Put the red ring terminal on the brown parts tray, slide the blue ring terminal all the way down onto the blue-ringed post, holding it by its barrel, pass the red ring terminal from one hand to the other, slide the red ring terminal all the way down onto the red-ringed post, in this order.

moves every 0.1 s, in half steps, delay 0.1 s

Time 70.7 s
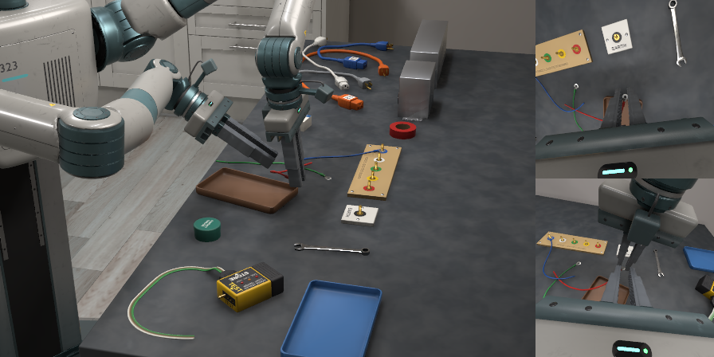C526 R503686648581555480476500403018e428643579 L514695645513599510474513404013e516584709

R524510496 L514488495502472496500e509518493
R520508496 L510490497502480496500
R516504496 L504494498502488498500
R510502497 L500496500
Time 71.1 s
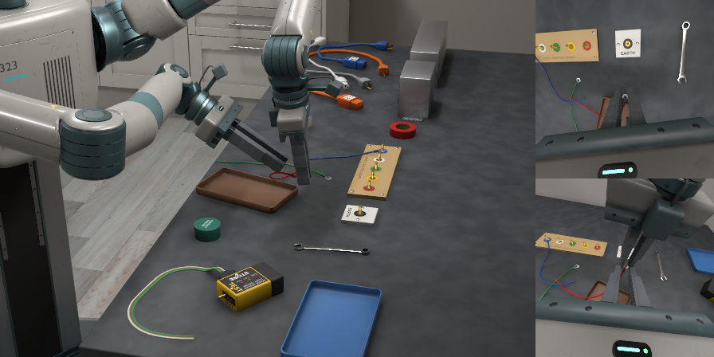C526 R507688647581555480476500403018e428644580 L517694644514598513490514402013e517585708

hold
hold
hold
R498498500
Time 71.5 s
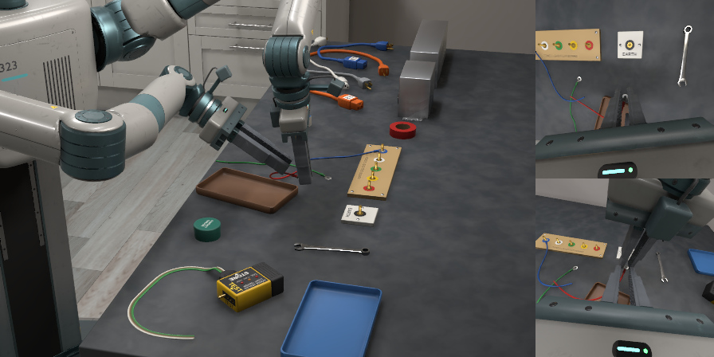C526 R508688647581555480476500403018e428644580 L517694644514598514492515401013e517585708

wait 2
R504502500497494494500
R508506499495490490500
R512510497495488490500
R512510497495488490500
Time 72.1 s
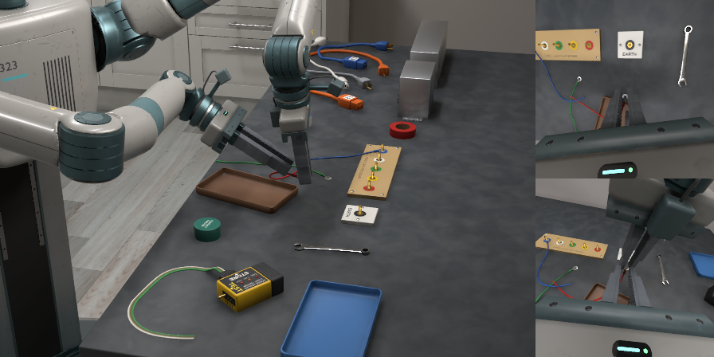C526 R510689647584551483480499402018e427645578 L517694644514598514492515401013e517585708

R510506497495490492500
R508506499
R504502500
hold
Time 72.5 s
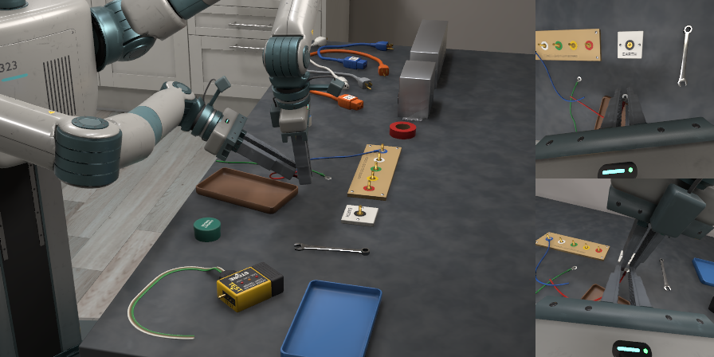C526 R512691646586548485485498401018e426646577 L517694644514598514492515401013e517585708

hold
hold
R498498500500500500483
hold
hold
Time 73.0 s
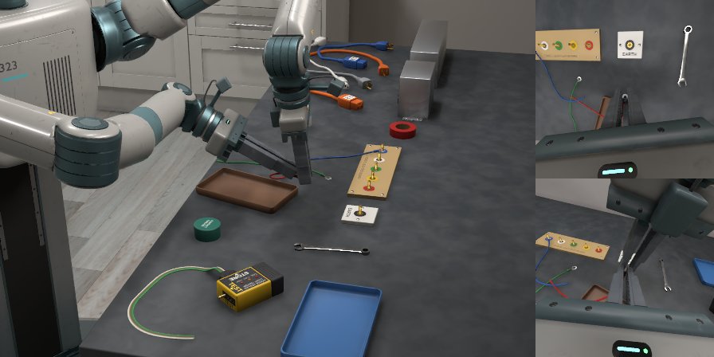C526 R512691646586549485485498401006e426646577 L517694644514598514492515401013e517585708

hold
hold
hold
L496498500498500500518
hold
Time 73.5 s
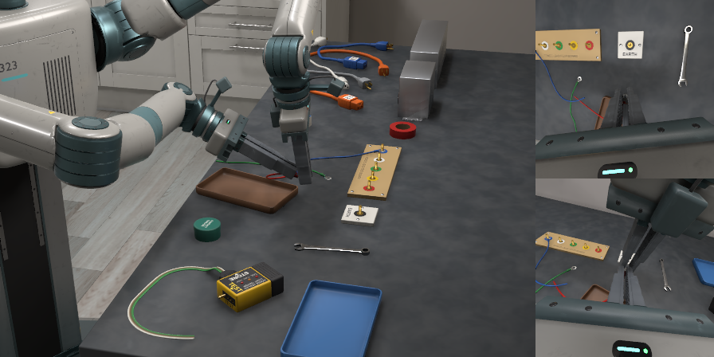C526 R512691646586549485484497401005e426646577 L517694644514598514492515401020e517585708

hold
hold
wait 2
L504480498
L514464499500500498503
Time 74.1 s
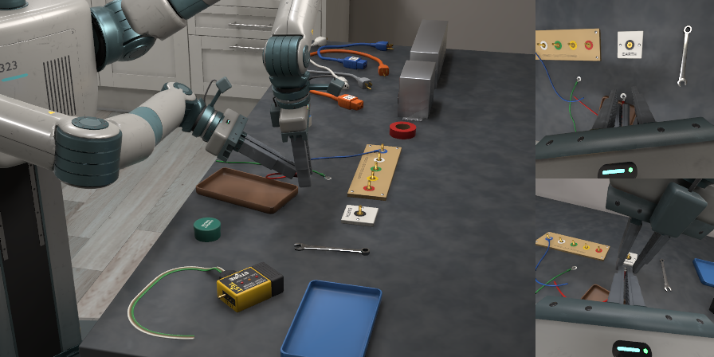C526 R512691646586549486485498401005e426646577 L517694644514598513492514401030e517585709

L536456516497504494500
L555460543493510487503
L574472573490516481500
R500498504 L582484592488518477504
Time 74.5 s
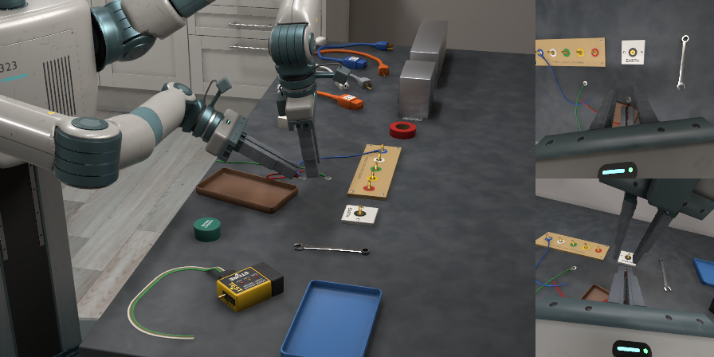C526 R512691646586549486485498401005e426646577 L524688648518598510489512401036e516584721

R513500509502494498500 L587494604485520473500e495564665
R530502517502488498500 L587498606485520473504e490590674
R553506527502478496500 L583500602487520473500e484612673
R572508535501470494500 L578500598487518473500
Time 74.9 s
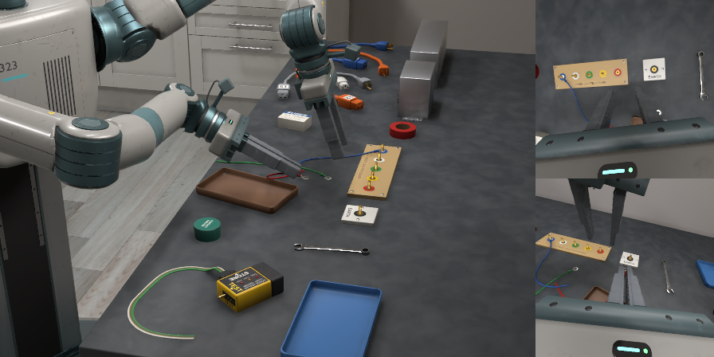C526 R515691648587548489489498401005e426646577 L539686665532595499479506402044e514598750

R574510537503468494500e500508502 L569500585490516477500
R568508533503470494500e503506506 L557500568492512481500
R562506532501472494500e505504510 L548500555492512483500
R557506528501474494500e505508512 L543498550494510484500e474702561
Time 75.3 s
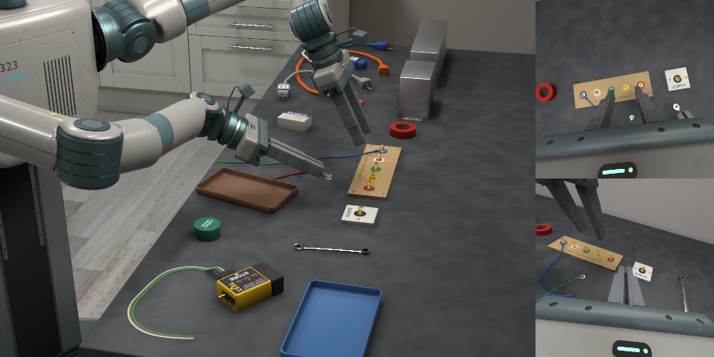C526 R528693654589545505505499400005e427647578 L550687679543590489470502404044e509624772

R566508533501472494500e510508519 L546500556492510485500e461714546
R581510540503466494500 L555500569492512483500e444698540
R581518540503466494500e514534535 L556500577492510481500
R562526532503474494500e507556531 L547500570494508483500
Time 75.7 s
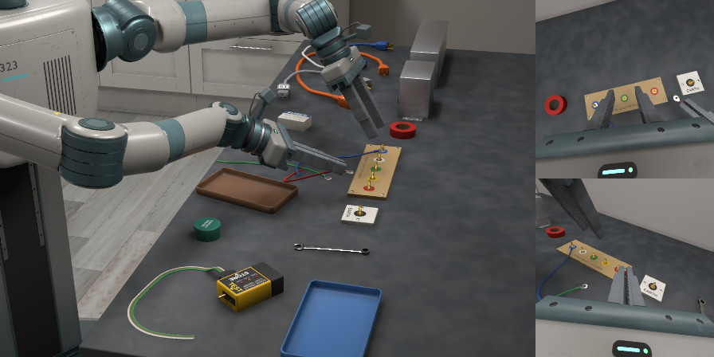C526 R540695660588543520522500402005e429649582 L559687688549585480463500407044e501659779

R536528520502484496500e500564524 L531498549497504488500
R515526509e496560517 L517498526
R502518504e495544511 L505496512
R498510500e499526508
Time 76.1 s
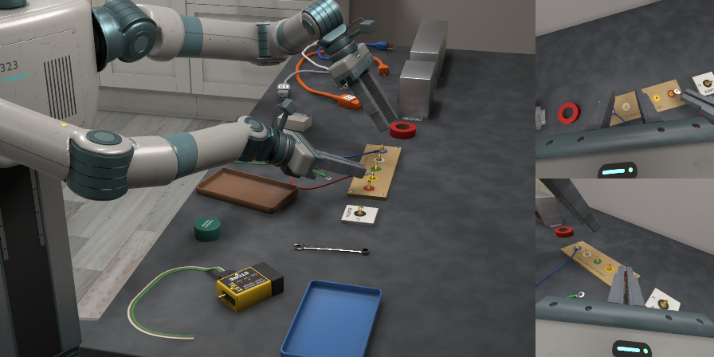C526 R547700663587541529531500405005e428658585 L564687696553581477460500408044e496668781

Re500508504
hold
hold
hold
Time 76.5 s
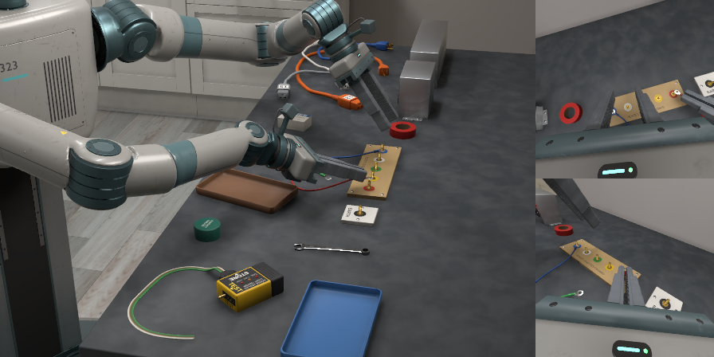C526 R547701663587541529531500405005e428659585 L564687696554581477461500408044e496669781

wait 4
L496496498
hold
hold
hold
R496500502
R496504502e499522508
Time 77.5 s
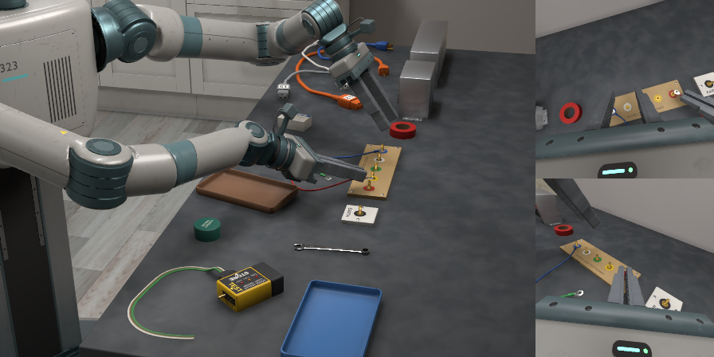C526 R547701663587541529531500405005e428659585 L564687696554581477461500408044e496668781

R496506502
R498508500 L498498500
R498506500
R498506500
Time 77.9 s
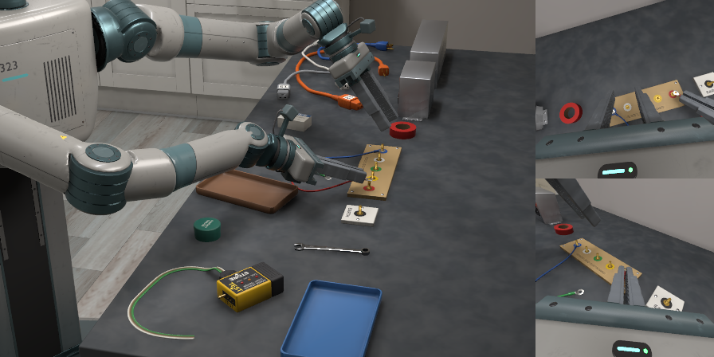C526 R547702663587541529531500405005e427663585 L564687696554581477461500408044e496668781

hold
hold
R498500500
hold
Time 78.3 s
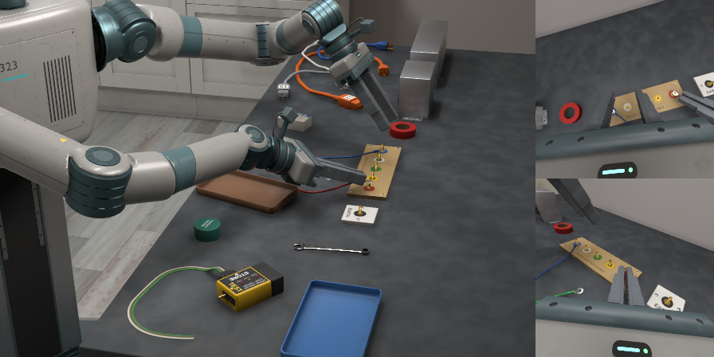C526 R547703663587541529531500405005e427663585 L564687696554581477461500408044e496668781

hold
R498502500499500506500
R498506500495500513500
R498508500495500513500
R498510502
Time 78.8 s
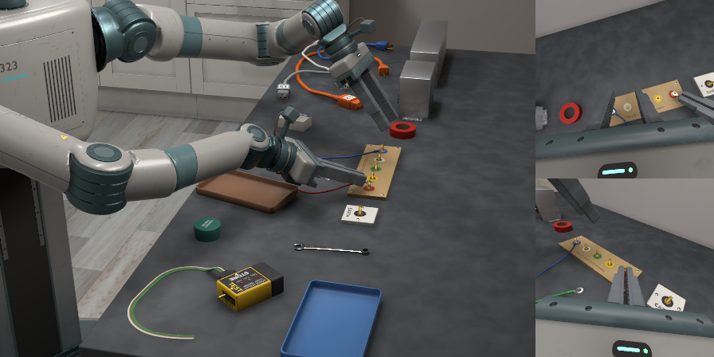C526 R547704663585544528531500405005e429659586 L564687696554581477461500408044e496668781

R498512500
R498512500
R498508500
hold
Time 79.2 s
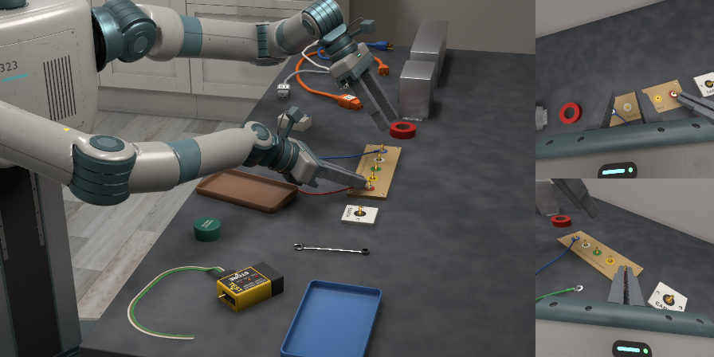C526 R547706663584547528531500405005e429659587 L564687696554581477461500408044e496668781

hold
hold
R498498500498500504500
R498498500497500508500
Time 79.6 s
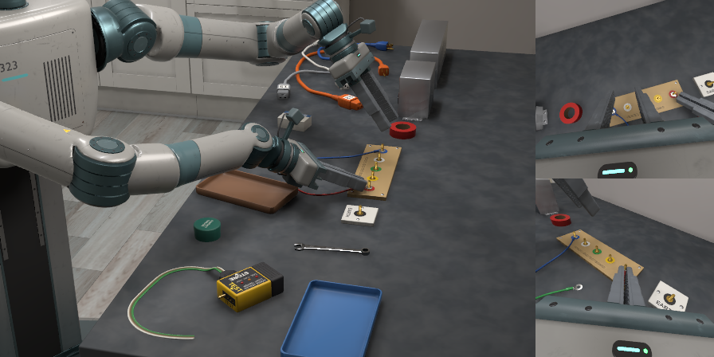C526 R547707664584547528531500405005e429659587 L564687696554581477461500408044e496668781

R498498500497500510500
R498498502497500508500
R498498502499500506500
hold
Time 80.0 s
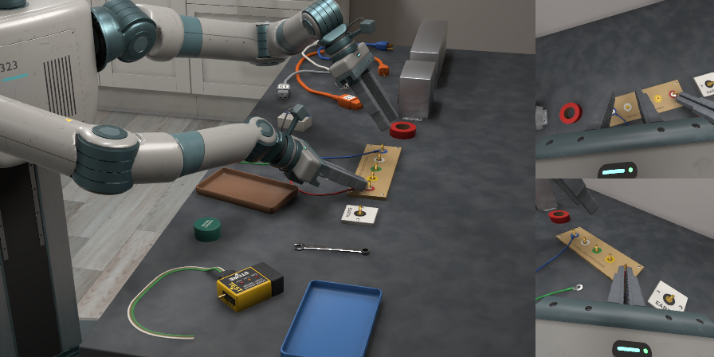C526 R547707663581552527531500405005e431654589 L564687696554581477461500408044e496668781

hold
hold
hold
R498498500500498500531
hold
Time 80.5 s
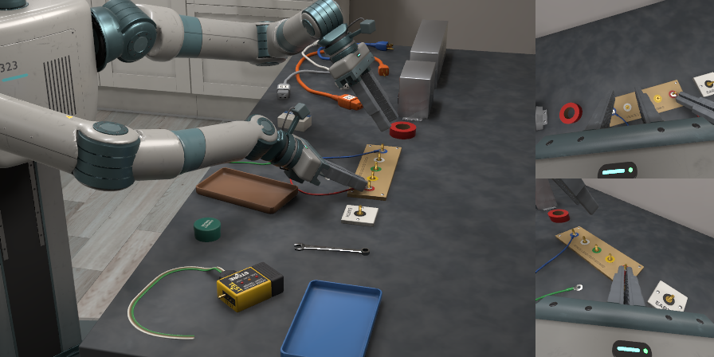C526 R547707664581553527531500405007e431653589 L564687696554581477461500408044e496668781

hold
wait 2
R498498500
hold
hold
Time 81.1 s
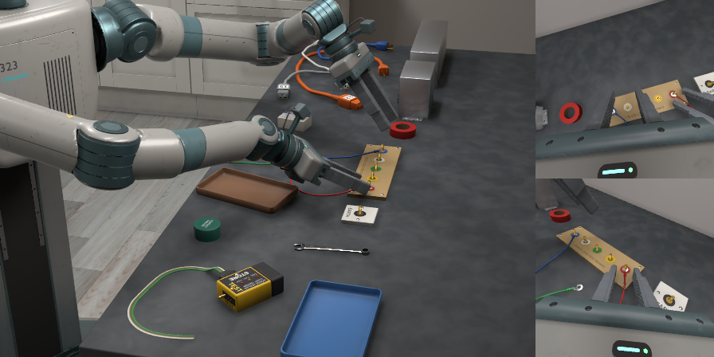C526 R547707664580553527532500405036e431653589 L564687696554581477461500408044e496668781

R494484499
R488470497
R477446494
R463430494498502502513
R441426492497506508500e491432467
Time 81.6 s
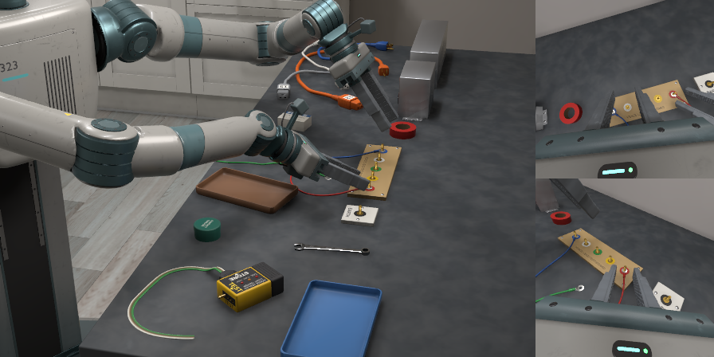C526 R545702663581553527532500405036e430649585 L564687696554581477461500408044e496668781

R419430490495510515523e488418465
R402436488494512521500e487412467 Le500500500
R396440487494512523500e485412471
R400448488494512521500e486422477
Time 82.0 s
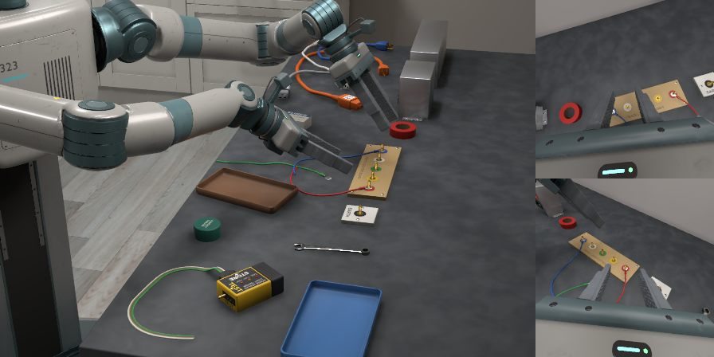C526 R532690661577560521526500404060e428635579 L564687696554581477461500408044e496668781

R413456491494510519500e486430483
R431466491495508515500
R449474495497506512500
R470484497
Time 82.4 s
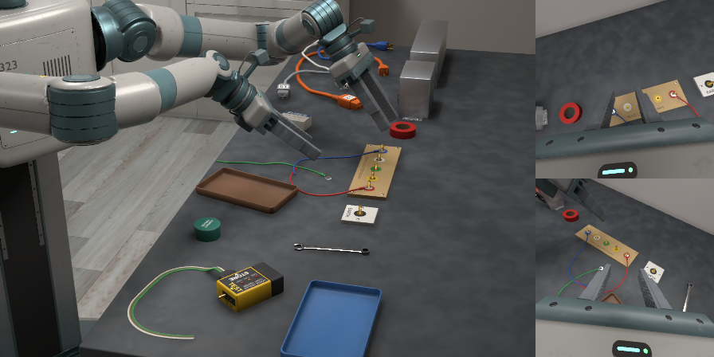C526 R519683659572567515521500402060e426625577 L564687696554581477461500408044e496668781

hold
hold
hold
hold
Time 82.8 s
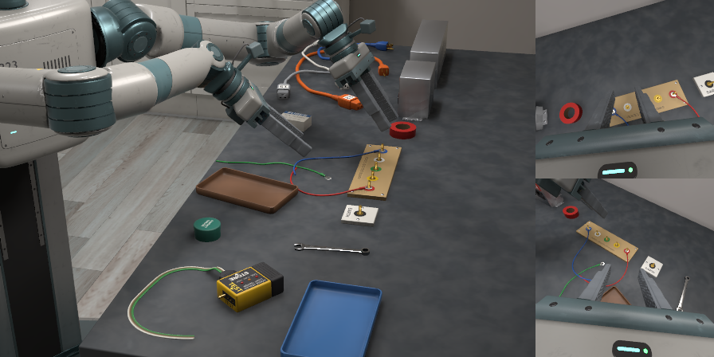C526 R516682659571569514520500402060e426624577 L564687696554581477461500408044e496668781

hold
hold
hold
hold
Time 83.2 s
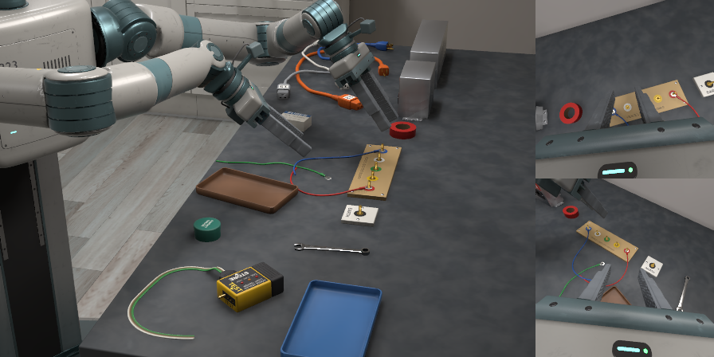C526 R516682659571569514520500402060e426624577 L564687696554581477461500408044e496668781

hold
hold
hold
hold
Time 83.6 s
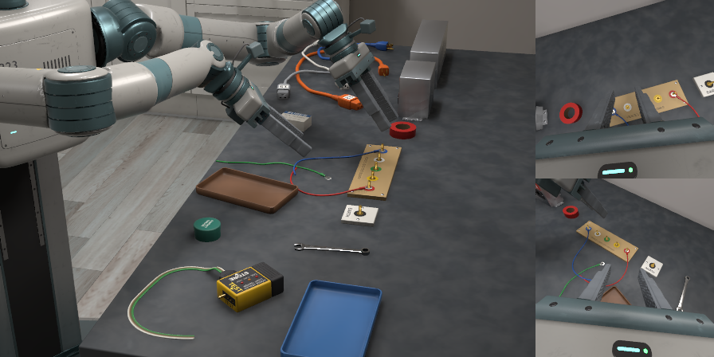C526 R516682659571569514520500402060e426624577 L564687696554581477461500408044e496668781

done
